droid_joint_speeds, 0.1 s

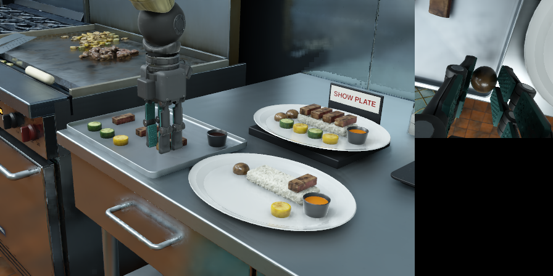R joints 118 17 9 92 -33 -30 18, 789 -298 68, 1 0 -100, 1 -100 0, 31. Torso joints 846. Camera 242 -1113 458, 58 72 -37, 78 -62 2

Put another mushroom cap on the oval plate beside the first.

[-0.06, 0.21, 0.01, -0.31, 0.02, -0.22, -0.06, 0.74, 0.010]
